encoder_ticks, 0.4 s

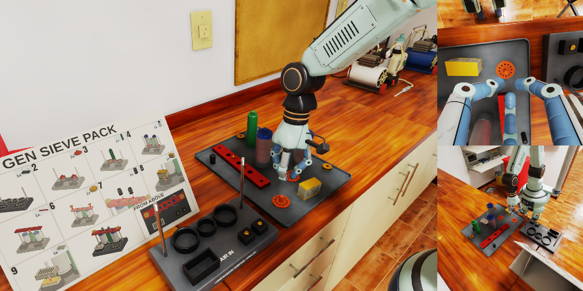R joints -1 15 119 11 44 -56, 394 43 108, -5 13 -99, 64 76 7, 17, tips 0 -19 146, 13 8 145, -13 8 145. Torso joints 307. Base. Camera 98 545 570, 62 -56 -55, -68 -73 -2
2032,2216,3401,2169,2548,1405,17,0,-19,146,13,8,145,-13,8,145,307,0,0,2048

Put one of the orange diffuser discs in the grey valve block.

2033,2293,3419,2193,2454,1374,26,0,-21,147,18,11,147,-18,11,147,307,0,0,2048
